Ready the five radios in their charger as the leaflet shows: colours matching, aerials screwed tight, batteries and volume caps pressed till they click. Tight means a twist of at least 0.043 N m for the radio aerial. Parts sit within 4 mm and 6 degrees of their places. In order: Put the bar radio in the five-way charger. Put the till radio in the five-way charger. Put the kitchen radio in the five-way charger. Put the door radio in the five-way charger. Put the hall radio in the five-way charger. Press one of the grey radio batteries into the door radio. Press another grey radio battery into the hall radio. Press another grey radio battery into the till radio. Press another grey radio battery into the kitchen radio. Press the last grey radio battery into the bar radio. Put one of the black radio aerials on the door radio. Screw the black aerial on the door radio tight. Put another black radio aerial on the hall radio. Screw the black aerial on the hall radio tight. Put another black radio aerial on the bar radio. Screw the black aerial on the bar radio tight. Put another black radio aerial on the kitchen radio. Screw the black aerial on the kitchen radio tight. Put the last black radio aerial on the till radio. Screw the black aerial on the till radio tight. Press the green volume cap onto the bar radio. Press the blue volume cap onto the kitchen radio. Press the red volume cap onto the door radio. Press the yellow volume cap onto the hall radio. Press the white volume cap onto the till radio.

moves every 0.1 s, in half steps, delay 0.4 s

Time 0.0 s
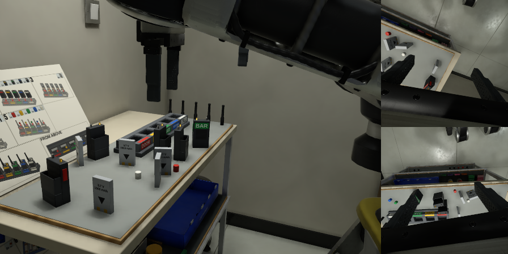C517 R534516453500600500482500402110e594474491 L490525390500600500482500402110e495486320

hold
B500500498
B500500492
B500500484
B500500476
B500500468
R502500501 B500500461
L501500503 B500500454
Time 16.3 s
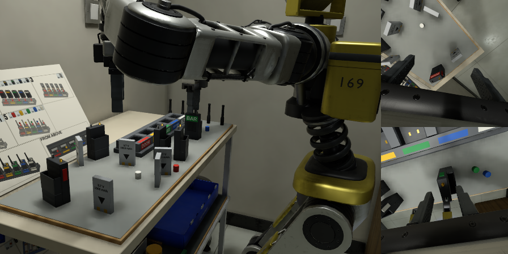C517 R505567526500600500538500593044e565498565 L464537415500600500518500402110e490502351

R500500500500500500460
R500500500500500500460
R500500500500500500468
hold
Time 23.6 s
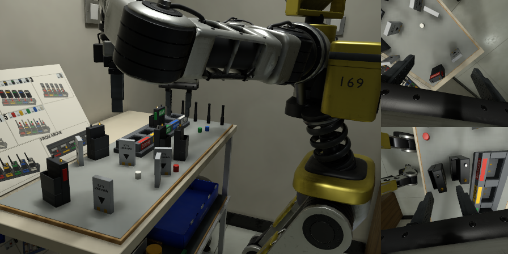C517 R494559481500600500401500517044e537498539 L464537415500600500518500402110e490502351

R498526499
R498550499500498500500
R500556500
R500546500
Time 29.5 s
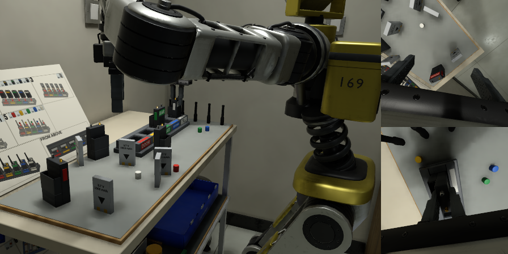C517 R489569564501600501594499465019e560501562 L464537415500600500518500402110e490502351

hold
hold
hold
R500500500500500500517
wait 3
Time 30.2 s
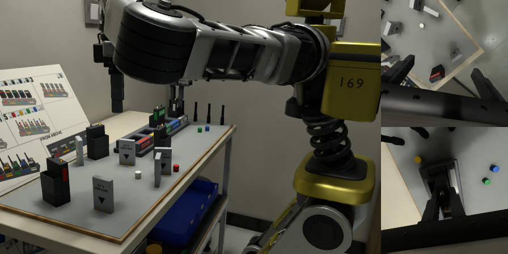C517 R489569564501600501594499465019e560502562 L464537415500600500518500402110e490502351

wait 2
R498476493500500500508
R498452482
R495448462
R494462440
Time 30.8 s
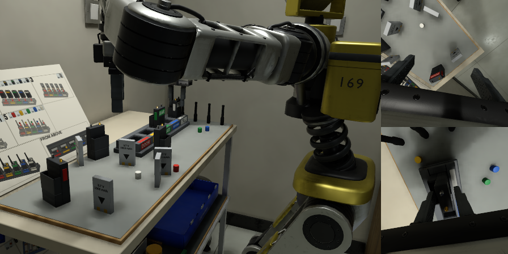C517 R489569564501600501594499465036e560502562 L464537415500600500518500402110e490502351

R493476414498498499500
R491486397500496500500
R488492387500496500500
R487494384
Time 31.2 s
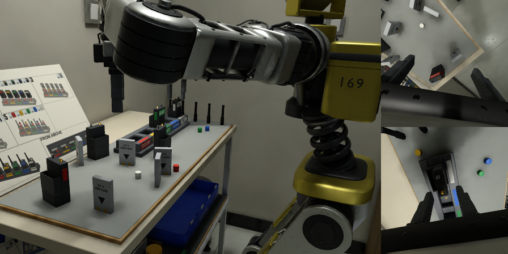C517 R489561558501600501594500465044e560498562 L464537415500600500518500402110e490502351

R488496383498498499500
R488500383
R488502383499496502500
R490502383
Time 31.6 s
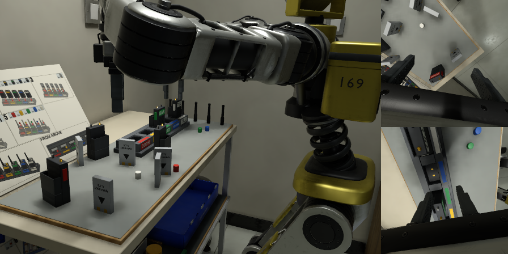C517 R486558536501600501594500467044e555495558 L464537415500600500518500402110e490502351

R490502383500496500500e451490437
R489502385
R490502394
R491506407497498501500
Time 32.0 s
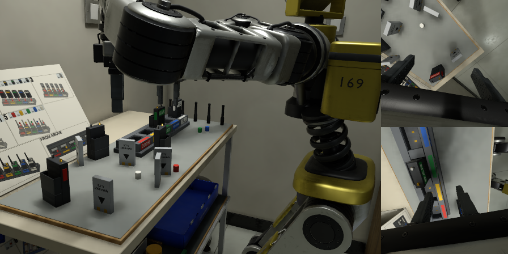C517 R483558511500600501595500469044e546494549 L464537415500600500518500402110e490502351

R494516434
R496522460
R498516482
hold
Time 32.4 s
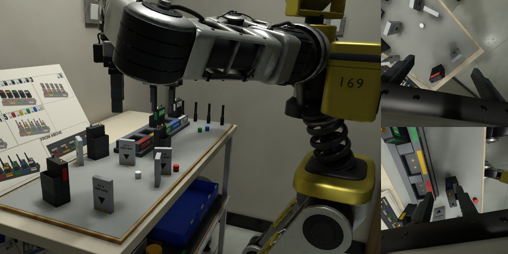C517 R481558487500600501595500470044e535492535 L464537415500600500518500402110e490502351

R500502500
hold
R500504500
R500526500
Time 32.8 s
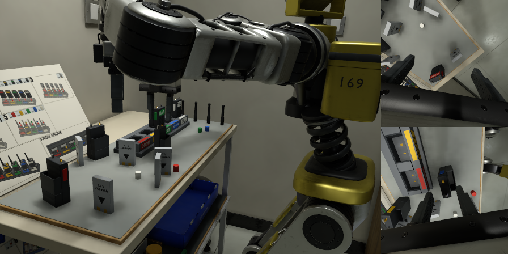C517 R480561479500600500596500471044e532494529 L464537415500600500518500402110e490502351

R500550500
R498554499
R500546500
R500526500
hold
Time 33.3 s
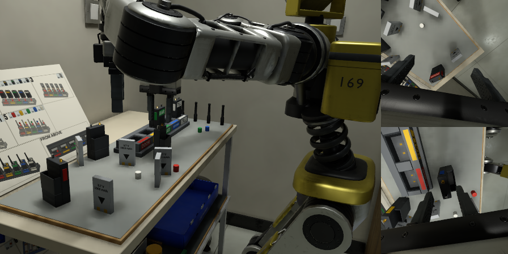C517 R480564479500600500596500471044e531496529 L464537415500600500518500402110e490502351

hold
R500500500500500500460
R500500500500500500460
R500500500500500500460
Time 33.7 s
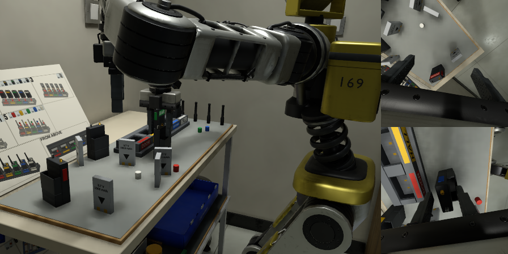C517 R480573479500600500596500471044e530501528 L464537415500600500518500402110e490502351

R500500500500500500490
R500500500500500500490
R500500500500500500490
hold
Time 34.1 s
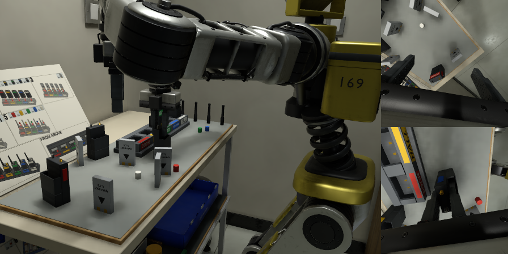C517 R480573479500600500596500471020e530501528 L464537415500600500518500402110e490502351

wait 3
R514486514500482500500
R531474533500458500500
R546472553500432500500
R556478568500410500500
R555478578500396500500
R549478582501390498500
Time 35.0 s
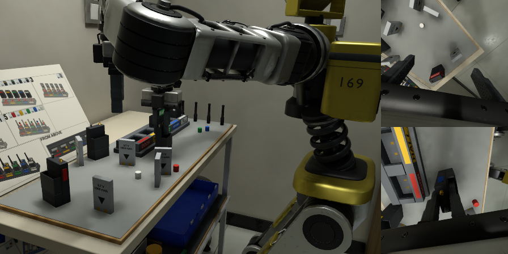C517 R483571483500600500599500485019e533499533 L464537415500600500518500402110e490502351

R536480581501386498500
R525480582500386500500
R513480581500388500500
R502480582502390501500
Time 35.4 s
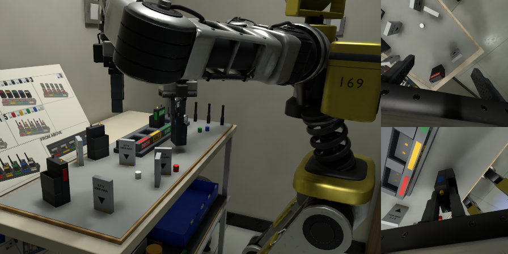C517 R495566498500600500583500555019e545496549 L464537415500600500518500402110e490502351

R489480581500392500500e532496523
R479480580500392500500
R467482579502394501500
R459484577502394501500
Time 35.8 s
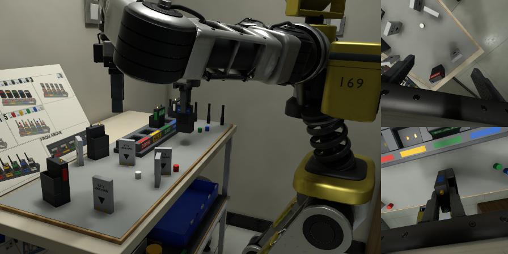C517 R498562514500600499525501597019e553497557 L464537415500600500518500402110e490502351

R453486574500400500500
R450488567500408500500
R455500552502428501500
R466514534502452501500
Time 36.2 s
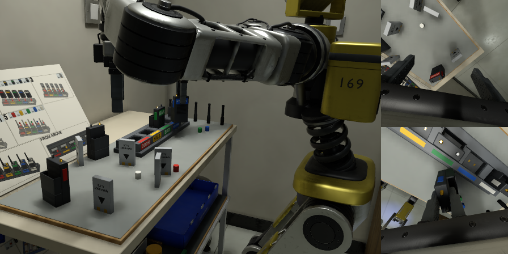C517 R493558531500600500449500586019e559497561 L464537415500600500518500402110e490503351

R482518519502472501500
hold
hold
R500498500
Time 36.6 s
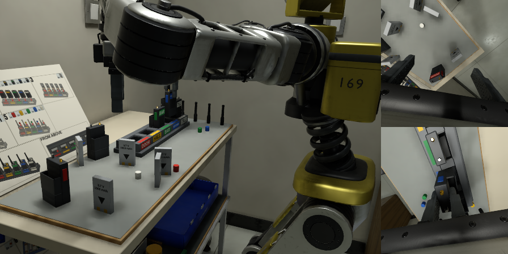C517 R484557544501600500409501542019e555499558 L464537415500600500518500402110e490503351

hold
R500500500
R500504500
R502510501
R502512501
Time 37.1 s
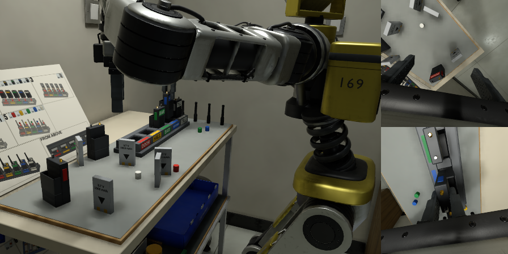C517 R482559546500600500406500535019e553501557 L464537415500600500518500402110e490503351

R500512500
R500510500
R500510500
R500510500
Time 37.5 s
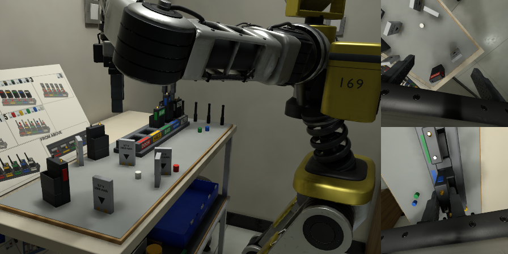C517 R482561546500600500406500535019e553501558 L464537415500600500518500402110e490503351

R500512500
R500512500
R500510500
R500510500
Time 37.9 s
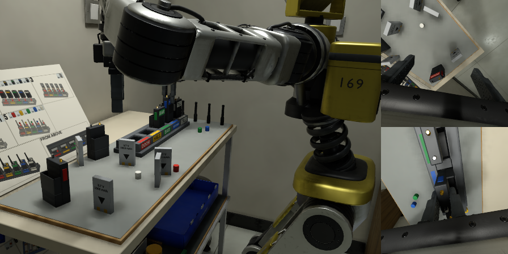C517 R482563546500600500406500535019e553503558 L464537415500600500518500402110e490503351

R500512500
R500512500
R500510500
R500510500
